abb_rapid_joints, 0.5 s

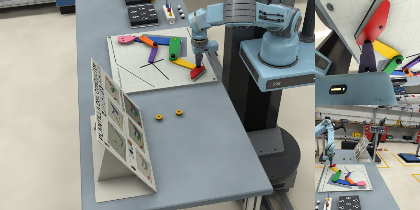R joints 44 60 -73 139 63 67 -15, 19 -333 56, 0 -1 -100, 0 -100 1, 0. Torso joints 514. Base. Camera 1468 -710 1061, -76 10 -64, 17 98 -5
MoveAbsJ [44.0,60.3,-73.3,139.2,63.0,67.3,-14.7], vmax, fine, tool0;
g_MoveTo 0.0;
Set_torso [514.4];
Set_base [0.0,0.0,0.0];

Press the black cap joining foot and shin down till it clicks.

MoveAbsJ [39.3,58.9,-75.6,136.3,57.1,68.8,-6.4], vmax, fine, tool0;
g_MoveTo 36.0;
Set_torso [513.4];
Set_base [-0.2,0.0,0.0];
